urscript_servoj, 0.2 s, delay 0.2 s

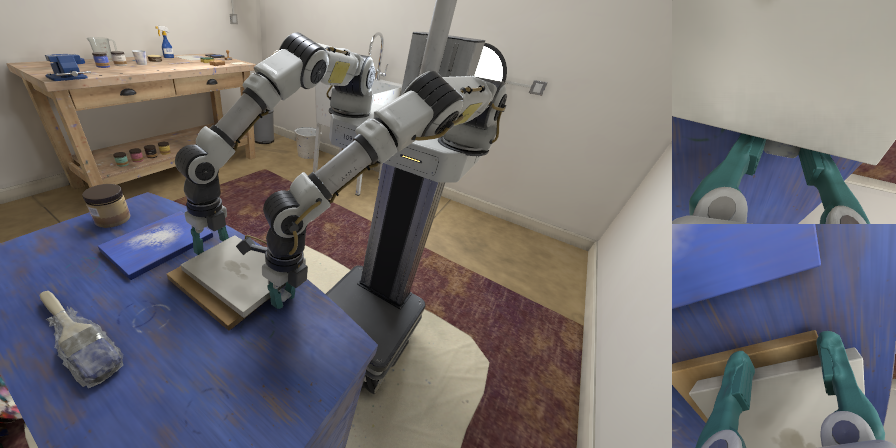R joints -10 72 -19 60 23 51 80, 588 -178 888, 0 0 -100, -100 0 0, 50. L joints -1 77 27 55 -35 51 -61, 587 48 872, 5 0 -100, -100 0 -5, 18. Torso joints 740. Camera 892 350 1357, -69 -44 -57, -59 80 9
servoj([-0.1780, 1.2517, -0.3243, 1.0496, 0.3967, 0.8957, 1.3924]) # right
rq_move(78) # right
servoj([-0.0167, 1.3497, 0.4653, 0.9664, -0.6078, 0.8948, -1.0598]) # left
rq_move(190) # left
set_torso([0.740])

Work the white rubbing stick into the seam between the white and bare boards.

servoj([-0.0181, 1.3515, 0.4632, 0.9621, -0.6088, 0.8977, -1.0601]) # left
rq_move(133) # left
